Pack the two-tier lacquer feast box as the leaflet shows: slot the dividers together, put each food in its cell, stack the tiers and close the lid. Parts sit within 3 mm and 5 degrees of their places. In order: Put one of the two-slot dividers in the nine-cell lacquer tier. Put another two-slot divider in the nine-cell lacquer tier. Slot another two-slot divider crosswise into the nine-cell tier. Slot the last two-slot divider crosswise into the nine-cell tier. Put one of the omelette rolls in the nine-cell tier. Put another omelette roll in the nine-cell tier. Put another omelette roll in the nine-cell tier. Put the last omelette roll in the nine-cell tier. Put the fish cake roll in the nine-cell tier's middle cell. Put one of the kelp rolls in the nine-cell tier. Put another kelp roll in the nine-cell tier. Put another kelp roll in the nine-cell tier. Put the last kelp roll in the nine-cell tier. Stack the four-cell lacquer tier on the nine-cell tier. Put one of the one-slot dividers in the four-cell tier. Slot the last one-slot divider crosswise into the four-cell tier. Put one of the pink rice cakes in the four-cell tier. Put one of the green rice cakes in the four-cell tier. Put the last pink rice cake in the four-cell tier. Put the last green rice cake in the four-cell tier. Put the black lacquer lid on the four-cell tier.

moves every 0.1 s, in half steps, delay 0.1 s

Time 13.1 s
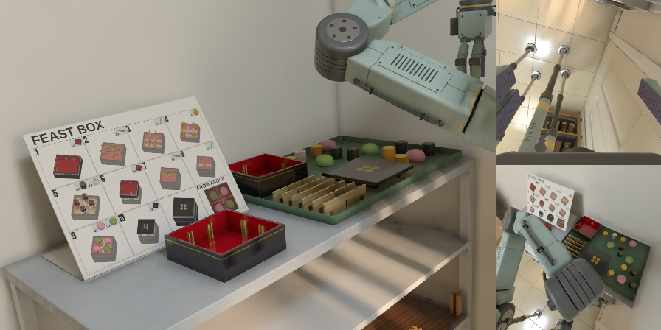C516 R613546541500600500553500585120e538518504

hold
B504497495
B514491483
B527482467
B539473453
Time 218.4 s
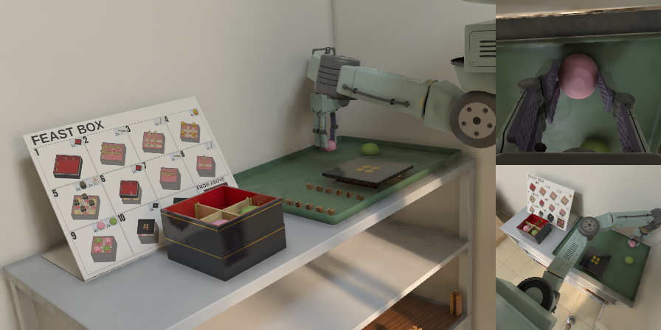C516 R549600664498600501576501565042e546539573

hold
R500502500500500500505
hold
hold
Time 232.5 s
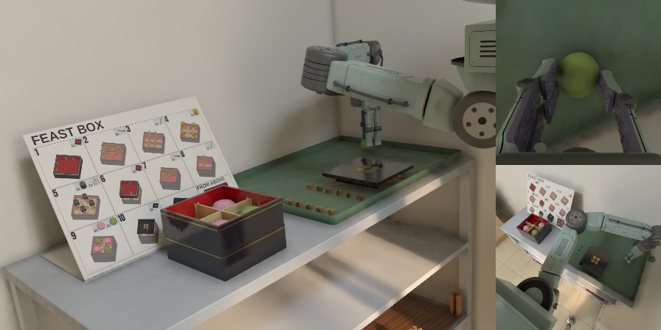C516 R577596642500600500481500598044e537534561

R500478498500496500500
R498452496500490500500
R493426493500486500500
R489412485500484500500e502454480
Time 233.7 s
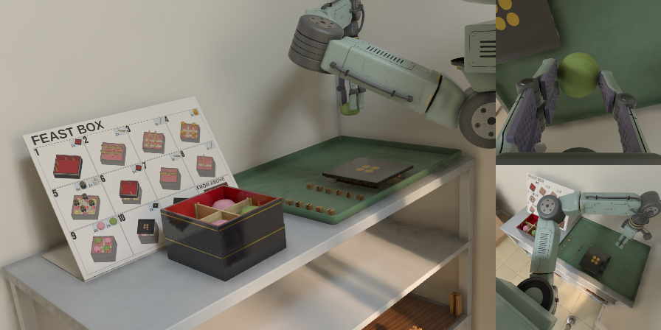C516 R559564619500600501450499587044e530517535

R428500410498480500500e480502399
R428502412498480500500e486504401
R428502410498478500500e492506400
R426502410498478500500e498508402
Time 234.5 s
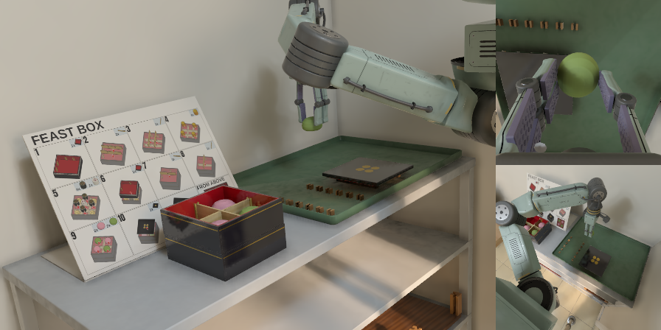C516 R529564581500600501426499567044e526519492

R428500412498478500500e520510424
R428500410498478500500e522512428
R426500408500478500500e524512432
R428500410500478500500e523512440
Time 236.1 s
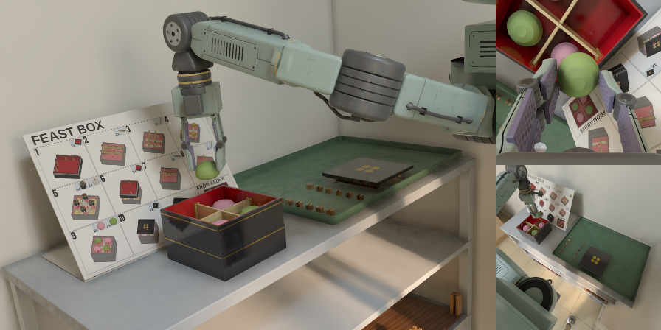C516 R469566505501600501400501510044e539528454

R464534459498488502500
R480534480498490502500
R491522493
hold
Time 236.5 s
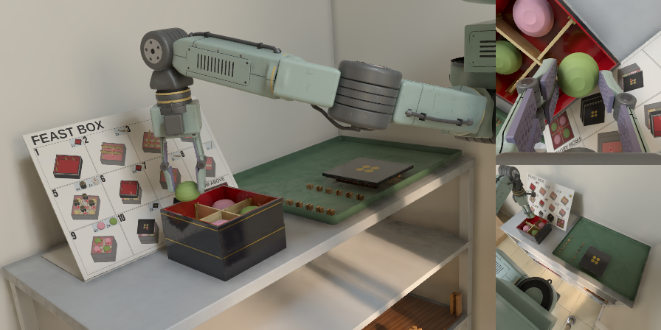C516 R461572495501600500400501500044e538532454

R500500502500500500500
hold
R500502502
R502518500
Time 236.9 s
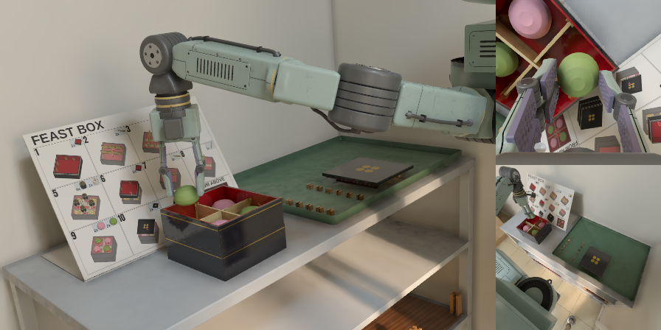C516 R461573495500600500400500499044e538532454

R504536500
R504550500
R500552500
R500546500e501518492
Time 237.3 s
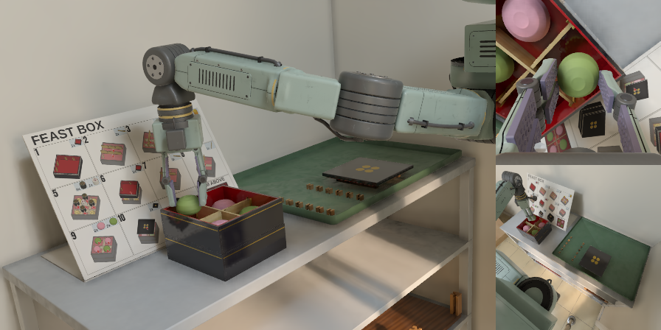C516 R461579495500600500400500499044e539536452

R500534500500500500504e503510494
R500518500
R500506500
hold
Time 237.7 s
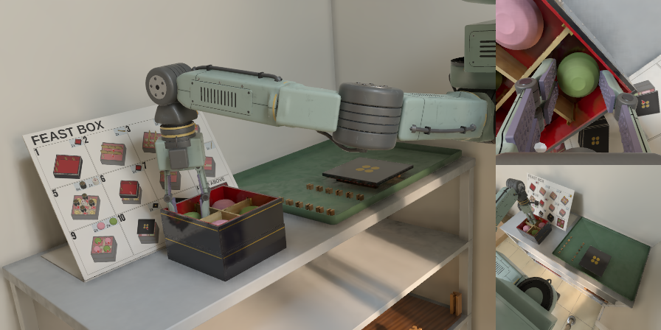C516 R461587495500600500400500499048e539539451

R500498500
R500490500
R500484500500500500484
R500488500
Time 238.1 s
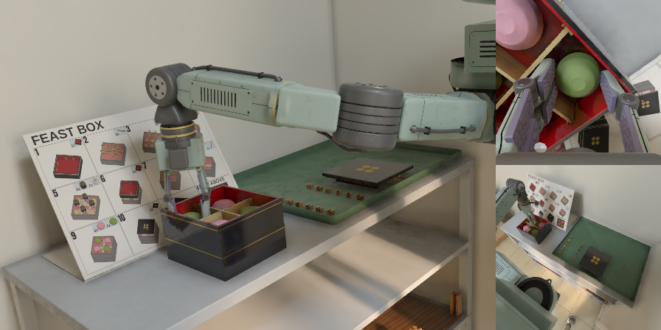C516 R461586495500600500400500499049e539539451

hold
R500500500
hold
hold
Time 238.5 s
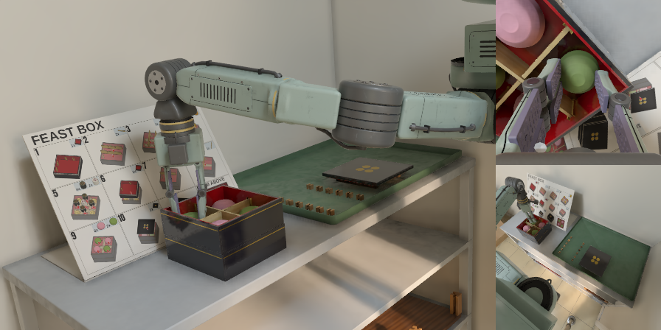C516 R461584495500600500400500499035e539538451

R502502500
R508502499
R514502501500500500503
hold
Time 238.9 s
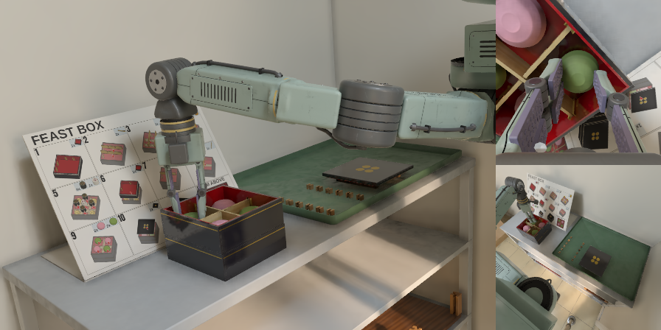C516 R462584495500600500400500499033e539538451

R504502500
hold
hold
hold
hold
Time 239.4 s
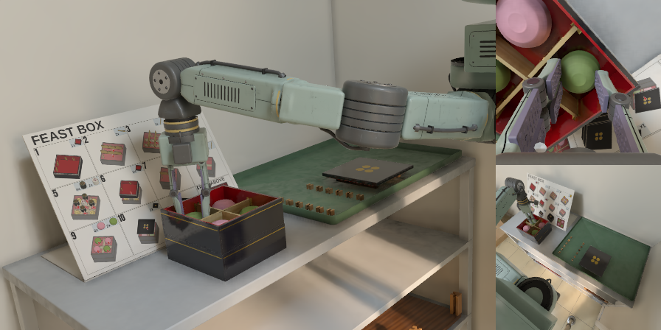C516 R463584495500600500400500499036e540538450

R502482500
R502462500
R500444500
R498440500e499466514
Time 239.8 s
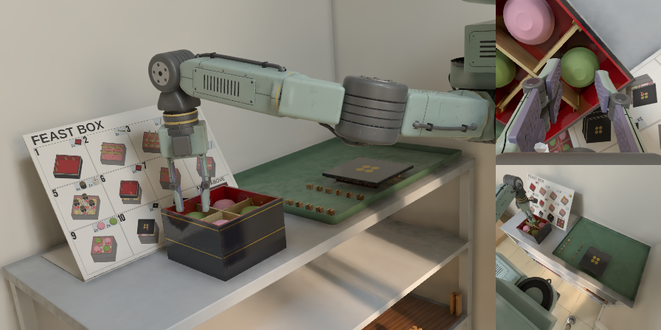C516 R463579495500600500400500499037e540536450

R498446500
R500458502
R500478500
R500492500
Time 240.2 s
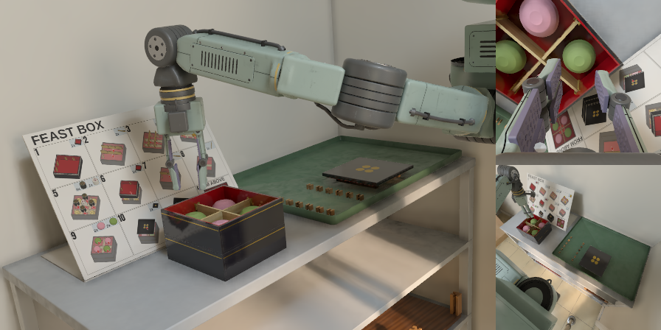C516 R463569495500600500400500499037e540531453

hold
hold
B497500500
B489499500
B477498500
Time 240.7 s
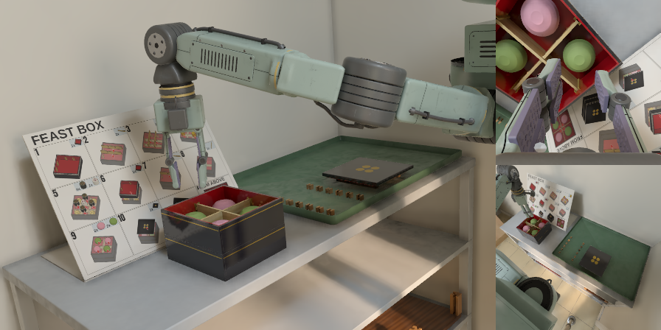C516 R463569495500600500400500499037e540530453

B465497501
B454496501
B445495501
B439494500
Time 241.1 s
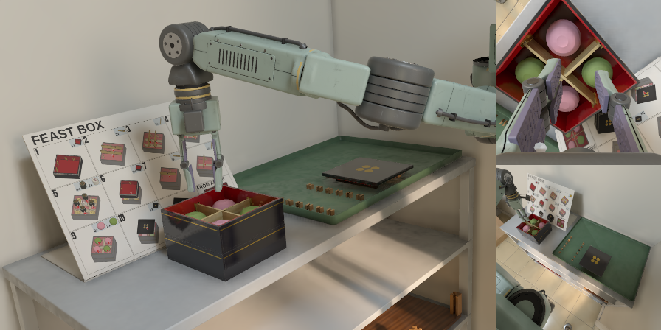C516 R473569486500600500400500499037e550530444

B434494500
B433494501
B433494501
B435493501
